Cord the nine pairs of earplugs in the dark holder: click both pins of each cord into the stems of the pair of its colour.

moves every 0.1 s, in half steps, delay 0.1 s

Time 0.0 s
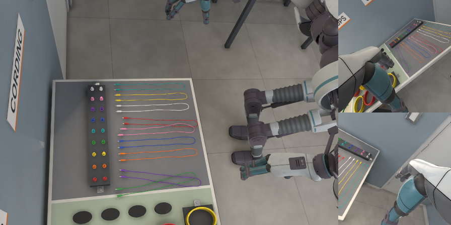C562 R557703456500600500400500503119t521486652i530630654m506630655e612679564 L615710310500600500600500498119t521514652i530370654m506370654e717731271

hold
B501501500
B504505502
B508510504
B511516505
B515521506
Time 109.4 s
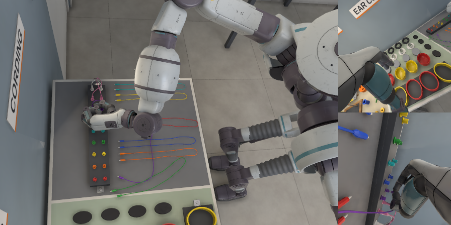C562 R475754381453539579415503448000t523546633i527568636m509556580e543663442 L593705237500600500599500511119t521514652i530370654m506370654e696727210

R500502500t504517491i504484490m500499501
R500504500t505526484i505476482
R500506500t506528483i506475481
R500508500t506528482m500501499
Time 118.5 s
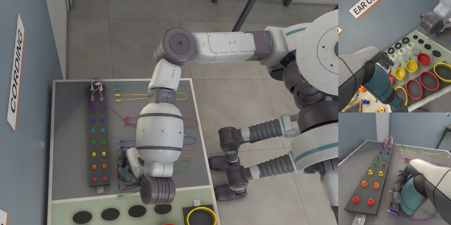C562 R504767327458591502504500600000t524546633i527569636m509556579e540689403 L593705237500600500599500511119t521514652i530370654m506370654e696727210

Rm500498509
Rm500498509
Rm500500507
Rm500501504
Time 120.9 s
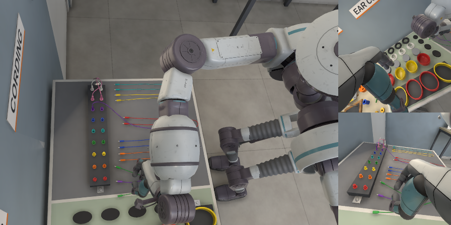C562 R516758314458591503507500600002t524542633i527574636m509554592e544682390 L593705237500600500599500511119t521514652i530370654m506370654e696727210

R462516503e496524502
R460520502499500502500e496528502
R464526503e495536504
R474528502e496534502
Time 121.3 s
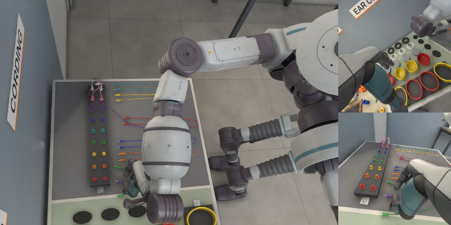C562 R508762314458591503507500600002t524542633i527574636m509554592e543688391 L593705237500600500599500511119t521514652i530370654m506370654e696727210

R486528500
R496524499
R500520500t500501501i500498500e499522502
R500512500t500505501i501495500e498522506
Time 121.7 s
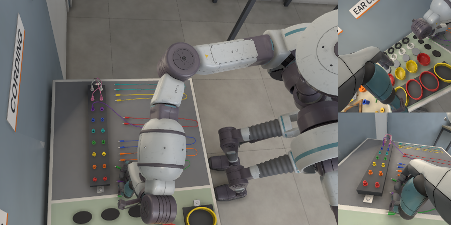C562 R506767314458591503507500600002t524542633i527574636m509554592e543693391 L593705237500600500599500511119t521514652i530370654m506370654e696727210

R500508500i501495500
Rt500505500i501495500
Rt500504500i500495500
Rt500503500i500496500
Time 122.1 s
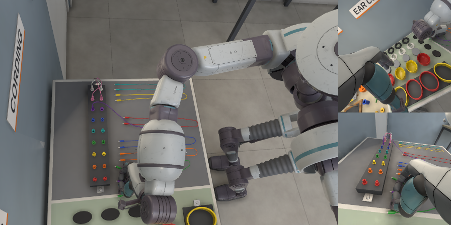C562 R506768314458591503507500600000t524548634i527568636m509554592e543694391 L593705237500600500599500511119t521514652i530370654m506370654e696727210

Rt500500499i500499499
Rt501502498i501497497m500500499
Rt500504497i501495496m500499496
R500500500t500503498i501496498
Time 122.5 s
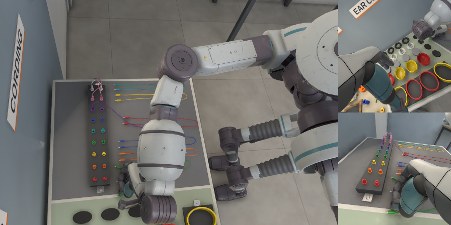C562 R506768314458591503507500600000t524547633i527568636m509554591e543694391 L592705237500600500599500511119t521514652i530370654m506370654e696727210

R500490500m500500496
R500478500m500500496
R499460502501496498500m500500496e500464507
R497448505501492496500i500497498m500500496e499452509
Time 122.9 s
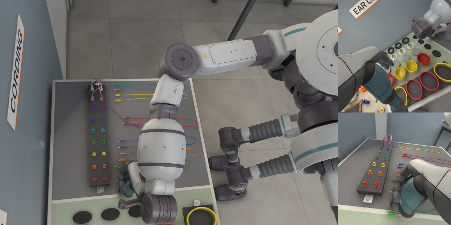C562 R506764315458591503506500600000t524547633i528568636m509554586e543691391 L592705237500600500599500511119t521514652i530370654m506370654e696727210

R494432513499484487500i500496498m500500496e494446530
R489424519500472478500i500497498e492442548
R483410529504458469500i501496498m500501497e493428560
R479400534507448461500t501504498e505394561
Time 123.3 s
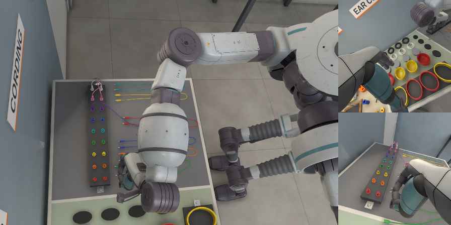C562 R505748318471596497487499599000t524547633i527568636m509554582e542678400 L592705237500600500599500511119t521514652i530370654m506370654e696727210

R475392537513440456500t501505498i501495497m500501498e524356550
R474384538517436453500i501494497m500501498e535356538
R476386539523434455500t500506497i501493496e530396530
R472388542528432458500t501507497e524428526
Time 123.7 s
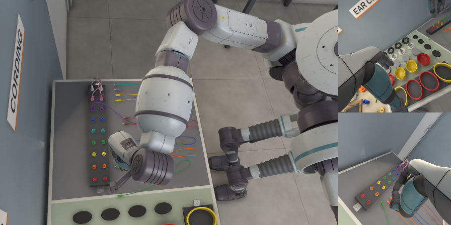C562 R501725326504600503445500583000t524547633i527568636m509556579e547652409 L593705237499600500599501511119t521514652i530370654m506370654e696727210

R470396548534432463500
R470396555538434468500
R473400559539438473500
R474402564539440478500
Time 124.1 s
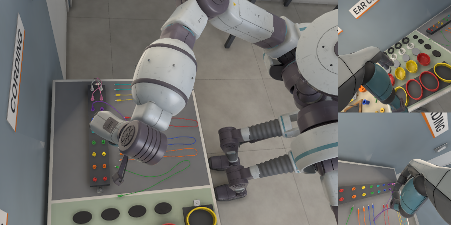C562 R495701340519590538410500544000t524547633i527568636m509556579e552641413 L592705237500600500599500511119t521514652i530370654m506370654e696727210

R474408571539442485500
R474414579538446490500e523454556
R473422583538450494500e523458566
R473426588536454497500t500506497i501494496
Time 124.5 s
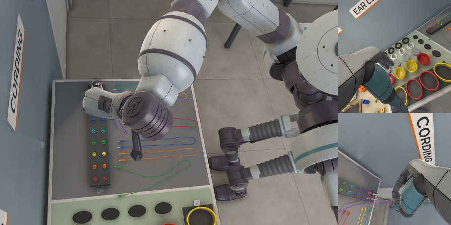C562 R490684356507577563401500511000t524547633i527568636m509556579e557631424 L593705237500600500599500511119t521514652i530370654m506370654e696727210

R469426590534454499500i502493496
R466430590535454502500t501507497
R457436589533454505500e520488600
R445446586533454508500e501522609
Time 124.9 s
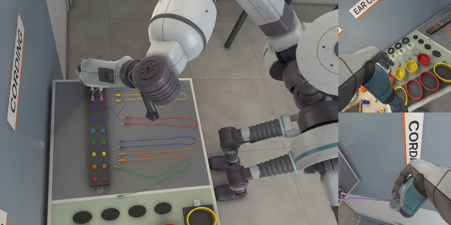C562 R481669375482559579402500478000t524547633i528568636m509556579e563624442 L593705237499600500599501511119t521514652i530370654m506370654e696727210

R424468574529458510500e489544599
R408496559527462511500
R417546538521472509500
R437590523514480507500
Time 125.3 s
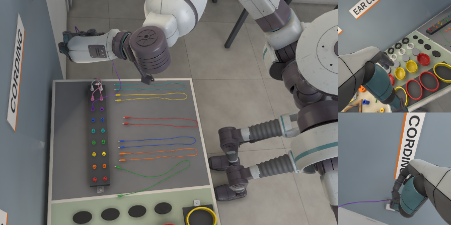C562 R464666388458542580411500453000t525548633i529568636m509556579e561632458 L592705237499600500599500511119t521514652i530370654m506370654e696727210

R462620510507486504500
R477630509503492502500
R491632506t500505497i500494496
R499632502
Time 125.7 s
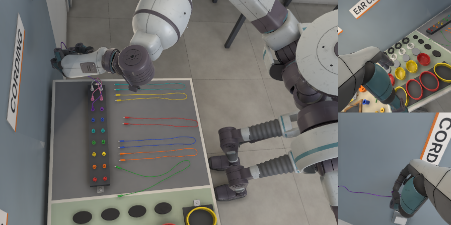C562 R458692390452538579415500448000t524548633i528568636m509556579e555643461 L592705237500600500599500511119t521514652i530370654m506370654e696727210

R508630498
R515628496t501506497i501493496
R527626492t501507497
R538622490
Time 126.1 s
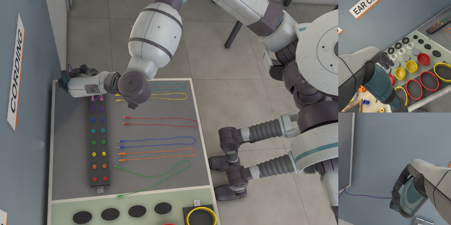C562 R461719389452538579415500448000t524547633i527568636m509556579e549654459 L592705237500600500599500511119t521514652i530370654m506370654e696727210

R557608483
R572592479
R575576478e487518469
R567566480e488514468
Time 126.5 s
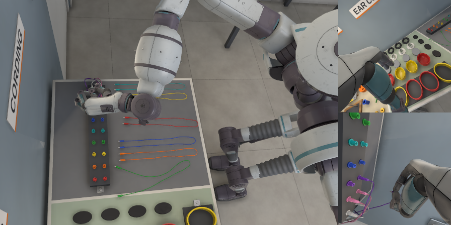C562 R474739385451538579415500447000t524547633i527568636m509556579e545662454 L592705237500600500599500511119t521514652i530370654m506370654e696727210

R549560485
R534558489
R521548495t501506497i501494496
R514536497t501503498i501496497
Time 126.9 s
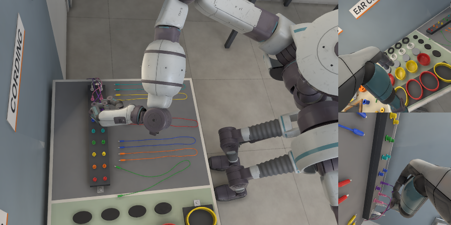C562 R482751383451538579415500448000t524547633i527568636m509556579e543667450 L592705237500600500599500511119t521514652i530370654m506370654e696727210

R507518497i501497498
Rt500502499m500500501
hold
R500502500
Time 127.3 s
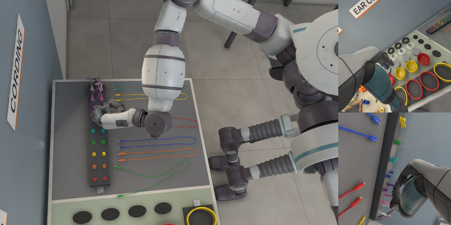C562 R483753382452538579415500448000t524547633i528568635m509556580e542668449 L593705237500600500599500511119t521514652i530370654m506370654e696727210

hold
R500500500
hold
R499502502496500502500
R498508503493500507500
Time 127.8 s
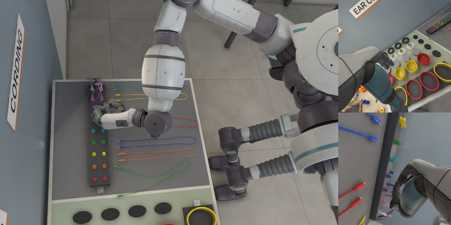C562 R483753382451538579415499448000t524547633i528568635m509556580e542669449 L593705237500600500599500511119t521514652i530370654m506370654e696727210

R498512503494500506500
R499512502
hold
Rt501503499m500500501
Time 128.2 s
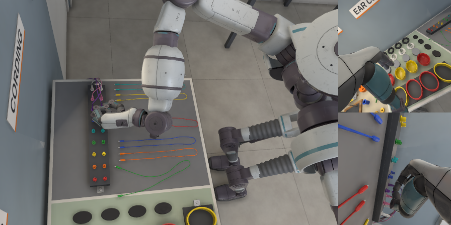C562 R483755383450539578415496448000t524547633i528568635m509556580e542670450 L593705237500600500599500511119t521514652i530370654m506370654e696727210

Rt501504499i500496498m500499500
Rt501503499
Rt501505498i501495497
R500502500t502509495i502490494m500500501
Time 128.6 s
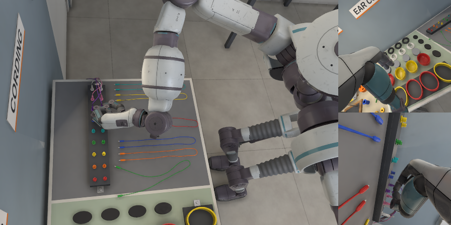C562 R483755383450539578415496448000t523547633i527568636m509555580e542670450 L593705237500600500599500511119t521514652i530370654m506370654e696727210

Rt503515492i503485491
R500506500t504520489i504481487m500501500
R500508500t505523487i505478485m500501499
R501512498t505525484i505476482
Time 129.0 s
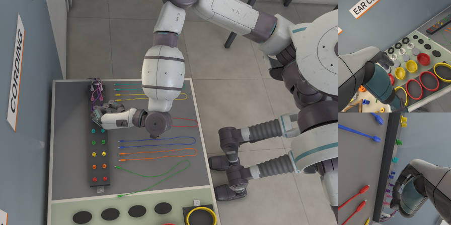C562 R483755383450539578415495448000t523548633i528568636m509556580e542670450 L593705237500600500599500511119t521514652i530370654m506370654e696727210

R501518498i505475481m500500499
R501524498t506525483i506475480m500500499
R503526499
hold
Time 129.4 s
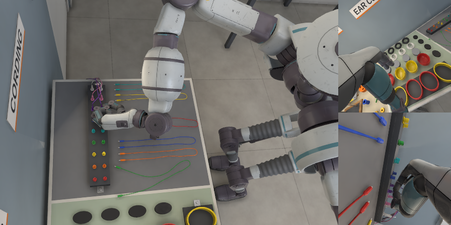C562 R483757383450539578415495448000t522549633i527568636m509556579e542672449 L593705237499600500599501511119t521514652i530370654m506370654e696727210

hold
R500510500t503514492i503485491
R500502500t500501499i500498499
Rt500499500i500501500
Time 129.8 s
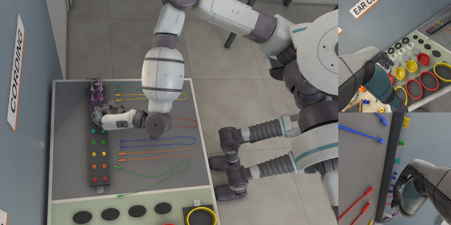C562 R483757383450539578415495448000t522549633i528568636m509556579e542671449 L593705237500600500599500511119t521514652i530370654m506370654e696727210

R500500500
Rt500499500i500502500
R500496500t500498500
R503486495t500495500i499505500
